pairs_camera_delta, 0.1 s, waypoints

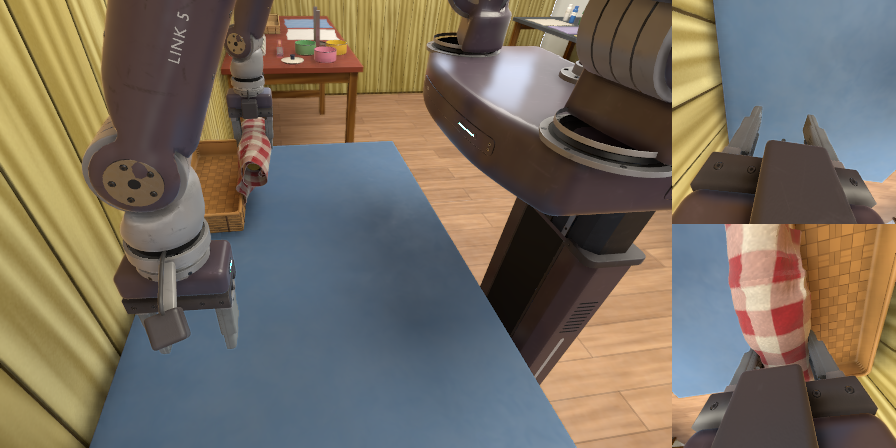R -193 -192 853, -3 78 62, -99 6 -13, 60. L -155 126 407, -5 78 62, 99 -4 13, 60. Base. Camera 509, 3 -78 -63

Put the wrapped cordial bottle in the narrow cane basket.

R: position x=-16 y=+8 z=+5 rotation rx=+0.0 ry=-0.3 rz=+0.3 grip=-10 | L: position x=-1 y=+1 z=+0 rotation rx=-0.2 ry=+0.1 rz=-0.3 | base forward=+0 left=+0 turn_left=+0.0
